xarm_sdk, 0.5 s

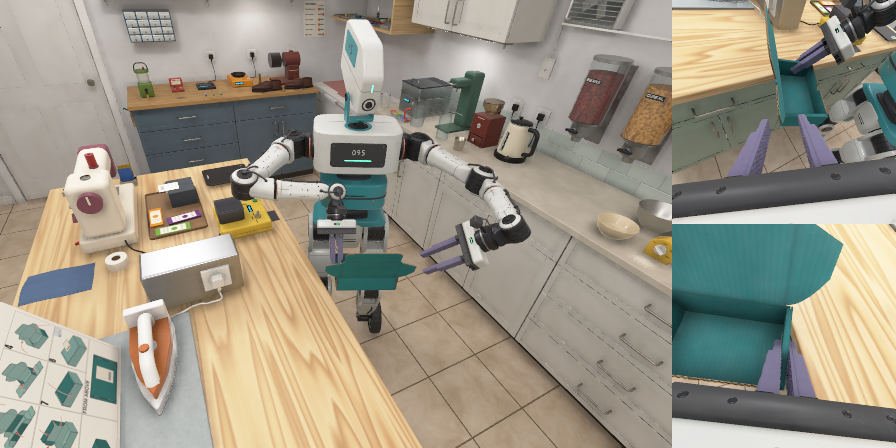R 470 -81 61, 61 1 -79, 2 -100 0, 9. L 558 181 177, -22 -71 -67, -94 -1 33, 45. Base. Camera 1314 -144 874, -80 5 -59, 4 100 4
right.set_servo_cartesian([469.8, -81.2, 61.5, -180.0, -37.9, 1.1])
right.set_gripper_position(58)
left.set_servo_cartesian([558.3, 181.0, 176.6, 153.7, -41.8, -71.0])
left.set_gripper_position(297)
base.move(0.0, 0.0, 0.0)

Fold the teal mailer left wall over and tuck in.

right.set_servo_cartesian([469.6, -80.9, 61.7, -180.0, -37.9, 0.7])
right.set_gripper_position(0)
left.set_servo_cartesian([558.3, 181.2, 176.7, 153.9, -41.9, -71.0])
base.move(0.0, 0.0, -15.7)
